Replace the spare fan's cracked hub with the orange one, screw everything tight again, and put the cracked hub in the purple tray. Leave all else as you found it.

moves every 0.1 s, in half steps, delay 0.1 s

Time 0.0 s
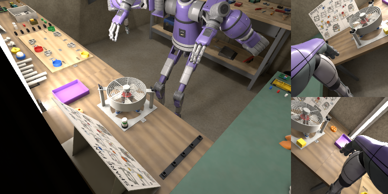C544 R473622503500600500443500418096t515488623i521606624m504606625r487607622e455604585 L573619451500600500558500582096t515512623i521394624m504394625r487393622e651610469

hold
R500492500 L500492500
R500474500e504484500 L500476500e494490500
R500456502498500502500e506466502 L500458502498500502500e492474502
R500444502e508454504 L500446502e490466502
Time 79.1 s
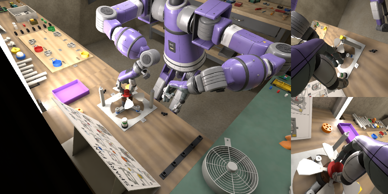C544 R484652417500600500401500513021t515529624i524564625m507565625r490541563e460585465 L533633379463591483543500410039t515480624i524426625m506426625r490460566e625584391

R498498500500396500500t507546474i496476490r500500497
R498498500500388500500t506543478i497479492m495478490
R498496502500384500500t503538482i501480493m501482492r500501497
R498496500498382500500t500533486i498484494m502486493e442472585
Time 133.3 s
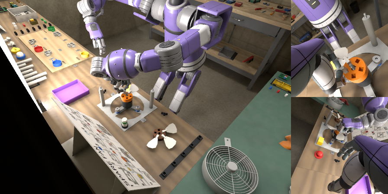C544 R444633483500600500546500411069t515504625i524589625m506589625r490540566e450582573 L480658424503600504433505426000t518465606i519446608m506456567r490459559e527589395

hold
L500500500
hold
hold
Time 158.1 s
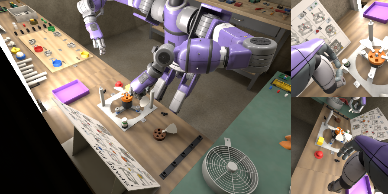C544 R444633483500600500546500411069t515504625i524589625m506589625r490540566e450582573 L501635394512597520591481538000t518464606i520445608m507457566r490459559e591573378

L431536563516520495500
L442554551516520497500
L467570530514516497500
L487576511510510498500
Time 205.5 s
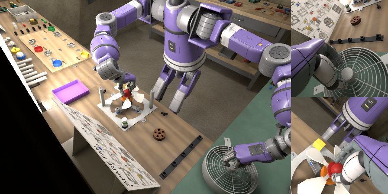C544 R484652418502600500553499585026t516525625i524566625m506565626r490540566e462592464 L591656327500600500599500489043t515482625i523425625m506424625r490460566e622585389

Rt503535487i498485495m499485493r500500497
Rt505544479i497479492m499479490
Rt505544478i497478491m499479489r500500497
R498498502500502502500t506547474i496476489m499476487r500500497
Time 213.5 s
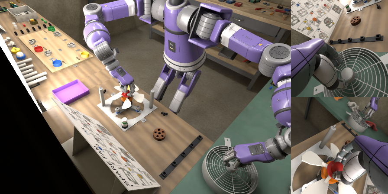C544 R484653418500600501574501433021t516529624i524566625m505565625r490541557e438589499 L591655327500600500599500489043t515482625i523425625m506424625r490460566e622585389

R500498500498576500500t502525491i498486495m500488495r500501499e493496522
R500498500500576500500t501528489i497484494m500487494r500502499
R498498500500582498500t501529488i497483494m500486493
R498498500500586500500t502534485i497481493m500484492
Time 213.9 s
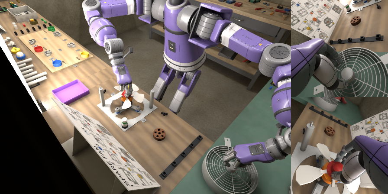C544 R484653418500600501533501406021t517529624i524565625m505564625r490543556e437589502 L591655327500600500599500489043t515482625i523425625m506424625r490460566e622585389

R498498500500596500500t502537483i497479492m500482492
R498498498500608500500
R498498498500616500500t502536483
R498500498500616500500t502534485i496482494m500484493e550532413
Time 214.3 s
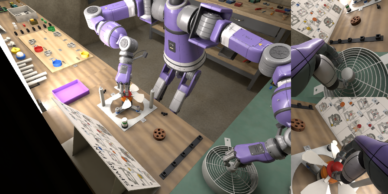C544 R484653418500600501466501406020t517529624i525565625m506564625r490544556e440597496 L591655327500600500599500489043t515482625i523425625m506424625r490460566e622585389

R498500500502616500500t502531487i496484494m500486494e558514409
R498500500502616500500t502529489i496486495m500488495e559480407
R500500500502618500500t502526491i497488496m499490496e560452409
R500500502502616502500t501524492i497489496e558442421
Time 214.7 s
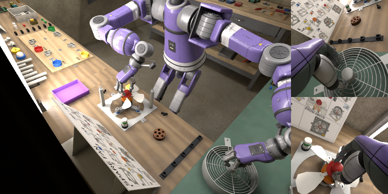C544 R484653418501600500408501462021t516528625i524564625m507564625r490544556e451600477 L591655327500600500599500489043t515482625i523425625m506424625r490460566e622585389

R500500502502584502500t502523492m500491496e543458448
R498500502502538500500
Rt502524492m500490496
hold
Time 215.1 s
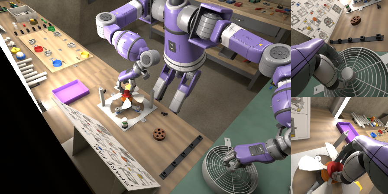C544 R484653418500600500402500519021t516528624i524565625m506564625r490544556e460592466 L591656327500600500599500489043t515482625i523425625m506424625r490460566e622585389

Rt502528490i498486496m499488496
R498498502500498500500t500513496i499494498m500495498e498490500
R498498500500494500500t500499500i500501500m501500500e500484498
R498500500500494500500t500499500m501502500e500480498
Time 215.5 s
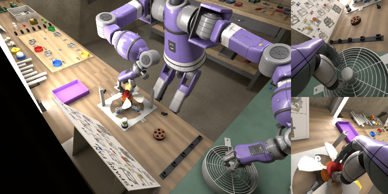C544 R484653418500600500402500520021t516528625i524564625m506564625r490544556e460591466 L591656327500600500599500489043t515482625i523425625m506424625r490460566e622585389

R500500500500492500500t500499500i500502500m500502500e498480500
R500500500500462500500t500499500i500502500m500503500e485474511
R500500498500420500500t500497500i500504500m500504500
R498498500498394500500
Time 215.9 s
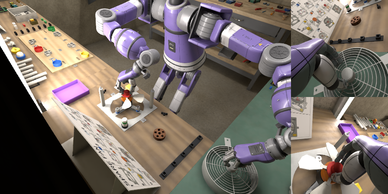C544 R484653418500600500400500508026t516525625i524567625m506566625r490544556e459587467 L591656327500600500599500489043t515482625i523425625m506424625r490460566e622585389

R498498502498386500500i500501500m500501500
R500500502500382500500t499499500r500499503
R502500500500382500500i500501500m500501500r500497506e444472585
R500498500498384498500i500501500r500497506
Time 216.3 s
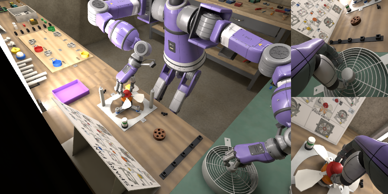C544 R484653418500600500424500435031t516522625i524569625m506569625r490543556e447581479 L591655327500600500599500489043t515482625i523425625m506424625r490460566e622585389

R500498500498388498500t499501499r500498506e462468578
R500500500498394498500r500499505
R500500500500404498500e495448528
R500498500500416498500r500500502
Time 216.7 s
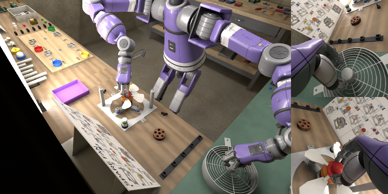C544 R484653418500600501495501400032t515523624i524570625m506570625r490540564e440574494 L591656327500600500599500489043t515482625i523425625m506424625r490460566e622585389

R498496496498432498500
R498498494498450500500e519462479
R496498494496460500500
R498500498498460500500
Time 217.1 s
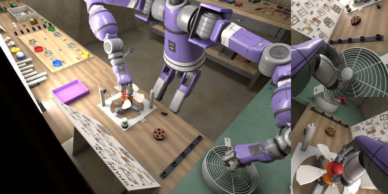C544 R484653418500600501545501411032t515523624i524570625m506570625r490540566e443562492 L591656327500600500599500489043t515482625i523425625m506424625r490460566e622585389

R498500500500458500500e473584525
R500502502500446500500e479606519
R500502502500424500500e494618498
R500502502500404500500
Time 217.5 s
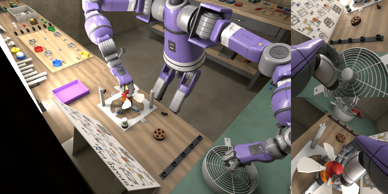C544 R484653418500600500575500434032t515523624i524570625m506570625r490540566e439585496 L591656327500600500599500489043t515482625i523425625m506424625r490460566e622585389

R500498500498392500500
R502500498498388500500
R502502500500386502500e559510407
R502502500500382502500t500502500i500497500m500497500
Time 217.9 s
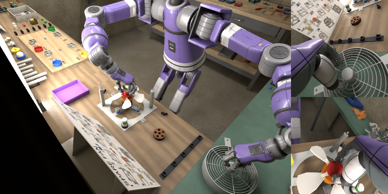C544 R484653418501600500600499494032t515523624i524570625m506570625r490540566e444593486 L591655327500600500599500489043t515482625i523425625m506424625r490460566e622585389

R500500498498382504500t500503500i500496500m500496500e574490408
R500502500498386504500i500496500
R500498500498384504500t500503500i500496500m500496500e571482432
R500498498500398504500t500498500i500496500m500496500
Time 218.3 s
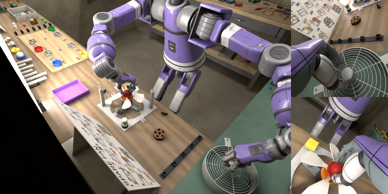C544 R484653418502600499572499570027t515525624i524567625m506567625r490540566e458593468 L591656327500600500599500489043t515482625i523425625m506424625r490460566e622585389

R500500498500444504500t500503500i499499500m500499500
R498502500500496504500t501524493i498490497m499491496r500500498
R496500500500552504500t504542481i497481492m499483491r500500497
R496500498500590502500t506544478i497479491m499481490e452506540
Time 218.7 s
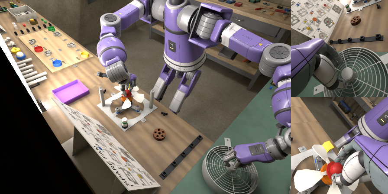C544 R485653418501600500540499592022t514526624i523564625m506564624r490540565e463592463 L591656327500600500599500489043t515482625i523425625m506424625r490460566e622585389

R496498500500610502500t509546475i497477490m499479489r500500497
R496498500500618502500i496476490r500500497e426502576
R498498500502618500500
R498498502502618500500t510542477m506486493r500501497e431494594
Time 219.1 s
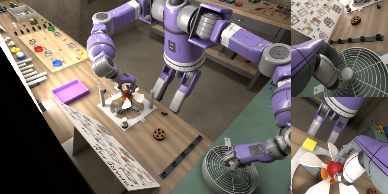C544 R484653417500600500588500547017t512530623i525565625m500559622r490540562e453593473 L591656327500600500599500489043t515482625i523425625m506424625r490460566e622585389

R498498502500618500500t508538480m506488494
R500498504500614500500t506535483i498475490m505489495r500501497e447476593
R500498508500604498500t505532485i499478492m502489495
R500498508500592498500t505530487i500478491m500490495r500501498e476438549
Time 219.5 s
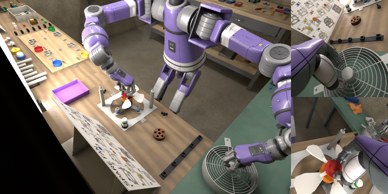C544 R484653417499600500591500458018t513531623i521567625m506561623r490541558e439589494 L591656327500600500599500489043t515482625i523425625m506424625r490460566e622585389

R502498506502582498500t506527489i499479492m500490496e489422525
R504498506502570498500t508525491i497481493m499490496r500501499
R504498506502564498500t509524491m499491496r500501499e500454506
R506498506502562500500t510526490i497481493e496492510
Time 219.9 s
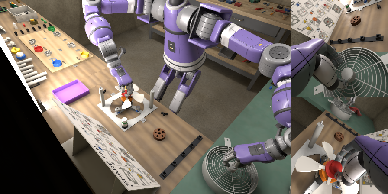C544 R483653417500600500559500419018t510531623i524566625m506561623r490542556e438578498 L591656327500600500599500489043t515482625i523425625m506424625r490460566e622585389

R506498506502566500500t510528488i497480492m500491496
R506498504500576500500t511532486i497477491m500489495
R506498504498582498500t512534484i496476490m500488494
R506498502498596498500t512535483e514540465
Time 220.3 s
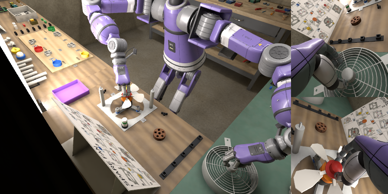C544 R483653418500600501514501401017t511531623i524566625m505560623r490543556e438580499 L591656327500600500599500489043t515482625i523425625m506424625r490460566e622585389

R508498500500608498500t512534484m500489495
R508498498500616500500e542530416
R508498498500616500500m501491496e551530407
R508498496500618500500e560534409
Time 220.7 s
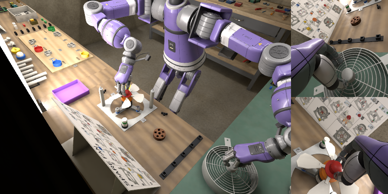C544 R483653419500600501436501424017t512530623i522565625m505559623r490543556e445590484 L591655327500600500599500489043t515482625i523425625m506424625r490460566e622585389

R506498496500616500500t513533485i498478492m500493497e566514413
R508500496500616500500t515531487i498480493e568476417
R506498494500614500500t518528488i498481493m499493497e568452423
R505496490500578502500t518523491i498484494m500499500e550462449
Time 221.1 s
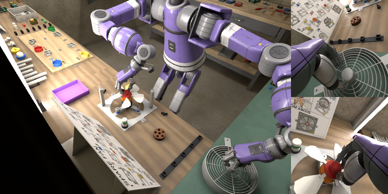C544 R484653419501600501401501485012t507533622i523564625m505557622r490543556e454591472 L591655327500600500599500489043t515482625i523425625m506424625r490460566e622585389

Rt520518493i498486495m501501500e523482479
R501496488496508500500t510512496i499490497m501501500
R499496486496502500500t509508498i500492498m500501500
R499496486t509507498m500501500
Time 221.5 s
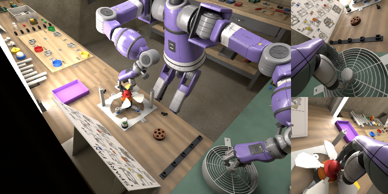C544 R484653420501600501402500519009t507536621i523565625m506557622r490543556e460586466 L591655328500600500599500489043t515482625i523425625m506424625r490460566e622585389

Rt509505499i499494498
Rt504502500i499498499
Rt501500500i499500500
Rt501499500i500501500m500501500
Rt502499500i500501500m500502500
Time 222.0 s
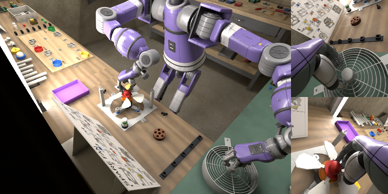C544 R484653419501600501402500519012t504535621i523566625m506558622r490543556e460586465 L591655327500600500599500489043t515482625i523425625m506424625r490460566e622585389

Rt502498500i500502500m501502500
Rt503494501i500505500m501506501r500500501
Rt508488502i500508500m501511502r500499505
Rt511486503i501506500m501514503
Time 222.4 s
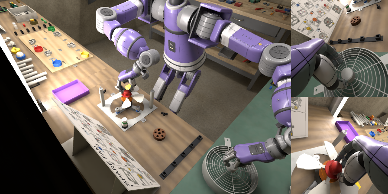C544 R484653419501600500402500520021t505530621i523570625m506563623r490543556e460586465 L591655327500600500599500489043t515482625i523425625m506424625r490460566e622585389

Rt512488502i501502500r500499505
Rt505498501i500498500m500502501r500498507
R500500500500498500500t501506500i500499500r500498505
R500498498500496500500t500523496i499492499m499490498r500499502
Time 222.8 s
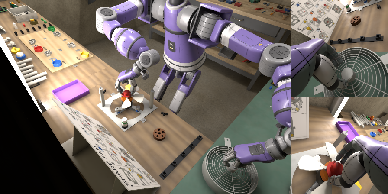C544 R484653418500600500402500519037t516521624i524573625m507572625r490540565e460586465 L591655327500600500599500489043t515482625i523425625m506424625r490460566e622585389

R500498498500494500500t499502500i500497500m500498500r500500501
R500498498500490500500t501514497i499492499m500493498r500500499
R496498500500464500500t499495501i501502501m500503501r500500501
R498500500498432500500i501500501m500500501e469472528
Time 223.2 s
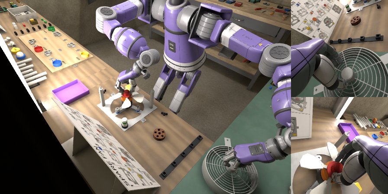C544 R485653418501600500400501507025t516528624i523568625m506567624r490540565e459585466 L591656327500600500599500489043t515482625i523425625m506424625r490460566e622585389

R498500500498412500500t499504499i500499500m500498500
R500500502498412500500t502528491i498487496m499487495r500500498
R500498502500442500500t505545478i497477491m499478490r500500497e472478533
R498498500500480500500t505547474i497476491m499477489
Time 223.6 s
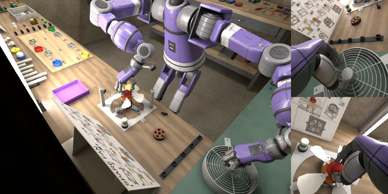C544 R484653418501600500410501456022t517529624i523566625m506566624r490540565e453580473 L591655327500600500599500489043t515482625i523425625m506424625r490460566e622585389

R498498498500502500500i497476490r500500497
R498498498500512500500r500500497
R498498498500540500500m500478489
R496498500500570500500r500500497e532522464
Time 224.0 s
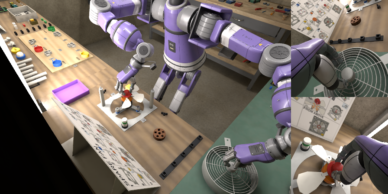C544 R485653418501600500409501458020t518530624i522565624m505565624r490540561e452579473 L591656327500600500599500489043t515482625i523425625m506424625r490460566e622585389

R496500500500588500500
R498500500502588500500t507546473i497478491m496476488r500501497e540520462
R498498504502562500500
Rt515546474i497481493r500501498
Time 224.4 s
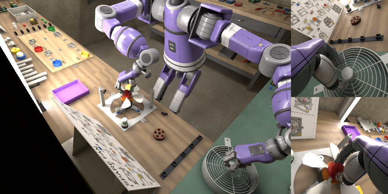C544 R484653417501600500401501514019t506530623i524562624m512566624r490541558e459584466 L591656327500600500599500489043t515482625i523425625m506424625r490460566e622585389

Rt518544475i497482493r500501499
Rt519543477i497484494m493476488r500501499
Rt516535485i497488496m494480491 L500500502t500498500i500502500m500502500
Rt506514496i498495498m497492497 L500514506500504500500t500495500
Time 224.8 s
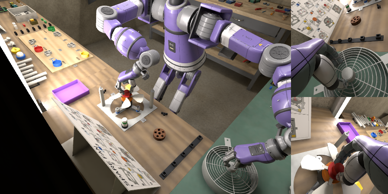C544 R484653417500600500402500518019t506530623i525562624m512566624r490542556e461584465 L591656327500600500599500489043t515482625i523425625m506424625r490460566e622585389

R498498506500504500500t499500500i499500500m501500500r500499500 L500530508500506500500t500498500
Rt498499500i500501500m502501500 L500538508
R500500506t499499500i500502500m501502500 L500534504
Rt499500499i500502500m500503500 L500522502
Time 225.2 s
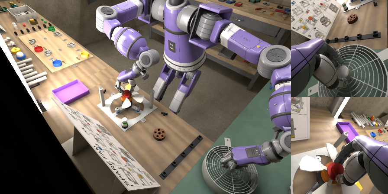C544 R484652418500600499402500519024t505527623i525564625m512568625r490541556e460584465 L591662328500600500599500486038t515480625i523426625m506426625r490460566e619586388

R502498502t501496499i500505500m500505500r500500501
R500484500t506494500i499508500m498504500r500499505
R500466500t507496501i499508500m498501500e502464500
R500450500t507499502i499503501m496499501r500499506e504442500 Le504504506
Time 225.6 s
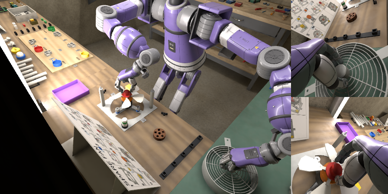C544 R484650418500600500402500520034t508523623i524570625m511573625r490540559e460584465 L591663328500600500599500486038t515480625i523426625m506426625r490460566e619587387

R500442500t505501501i500499501m497498500r500500505e506434502
R500462500m497499500r500500504e504456502 L502502502
hold
R500500500r500500501
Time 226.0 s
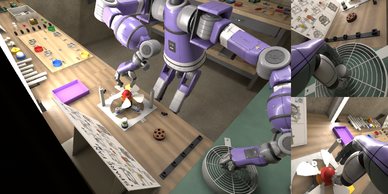C544 R484641418500600500402500520033t514523624i524571626m507571625r490540565e461572465 L591664328500600500599500486038t515480625i523426625m506426625r490460566e619587388

Lt500498500i500502500m500502500
Lt500495500i500505500m500505500
hold
R500500500 Lt500495500i500505500m500505500
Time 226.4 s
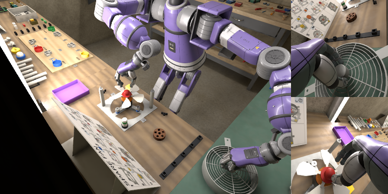C544 R484641418500600500402500520033t515523624i524570626m507571625r490540566e461572465 L591663328500600500599500487033t515477625i523430625m506429625r490460566e620587388

Lt500500499i500505500m500500499
Lt500496499i500501500m500502499
Lt501488497i500504499m500505498r500500498
Lt501481496i499506498m500508498r500500497
Lt501485497i499505499m500506499
Li499506498r500500497
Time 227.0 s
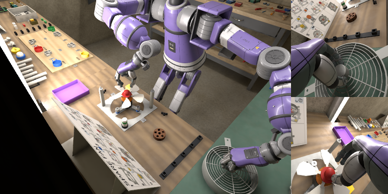C544 R484641418500600500402500520033t515523624i524570626m507571625r490540566e461572465 L591664328500600500599500487029t515475624i524432625m506430625r490460564e620587388

Lt501487497m500507498r500500497
hold
Lr500500497
hold
hold
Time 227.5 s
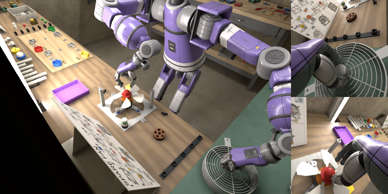C544 R484641418500600500402500520033t515523624i524570626m507571625r490540566e461572465 L591663328500600500599500487029t515475624i524432625m507430625r490460560e620587388

L500498500r500499498
hold
hold
R488500509500484500500i500499500m500499500 L500472500r500499499
R477498517500468500500t501505499i499497499m499498499 L500444500
